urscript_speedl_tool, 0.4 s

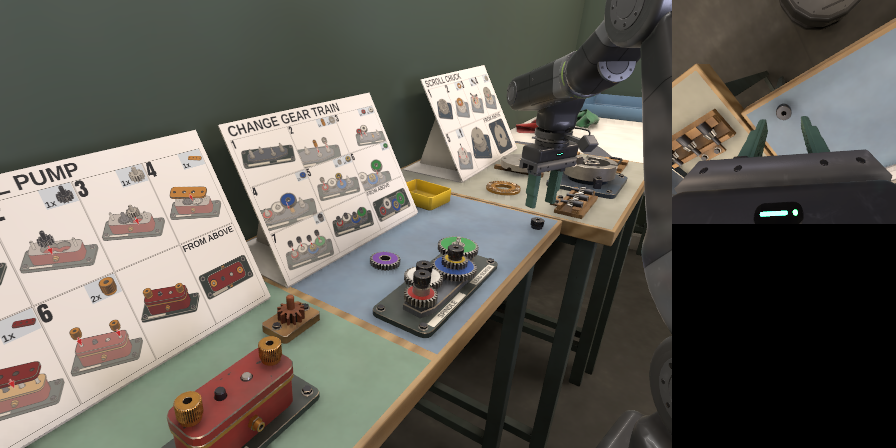R 435 376 930, 0 100 0, -90 0 -43, 47. Camera 442, 0 42 91, 100 1 0

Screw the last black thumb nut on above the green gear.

speedl(in_tool([0.000, 0.000, 0.022, 0.00, 0.00, 0.00]), a=5)
rq_move(146)
